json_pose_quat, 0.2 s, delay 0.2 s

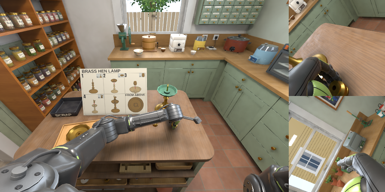R 408 -360 1355, 93 -36 10, -34 -93 -12, 96, tips 15 -12 123, 21 106 124, 4 106 125, -13 107 122, -28 104 102. L 576 84 878, 0 1 -100, -99 -12 0, 28, tips 16 -22 124, 21 -67 126, 4 -64 126, -12 -59 122, -28 -61 109. Base. Head 27 38. Camera 101 39 1438, 70 36 -61, 45 -89 0
{"right": {"position": [0.408, -0.360, 1.355], "rotation": [0.090, 0.652, -0.163, 0.735], "gripper": 0.096, "thumb": [0.015, -0.012, 0.123], "index": [0.021, 0.106, 0.124], "middle": [0.004, 0.106, 0.125], "ring": [-0.013, 0.107, 0.122], "little": [-0.028, 0.104, 0.102]}, "left": {"position": [0.576, 0.084, 0.878], "rotation": [0.003, -0.748, 0.663, 0.001], "gripper": 0.028, "thumb": [0.016, -0.022, 0.124], "index": [0.021, -0.067, 0.126], "middle": [0.004, -0.064, 0.126], "ring": [-0.012, -0.059, 0.122], "little": [-0.028, -0.061, 0.109]}, "base": [0.000, 0.000, 0.000], "head": [0.471, 0.658]}

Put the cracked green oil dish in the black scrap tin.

{"right": {"rotation": [0.090, 0.651, -0.163, 0.736]}, "left": {"position": [0.576, 0.084, 0.899], "gripper": 0.046, "thumb": [0.015, -0.017, 0.124], "index": [0.021, -0.077, 0.126], "middle": [0.004, -0.077, 0.125], "ring": [-0.012, -0.078, 0.122], "little": [-0.028, -0.079, 0.110]}, "head": [0.470, 0.661]}
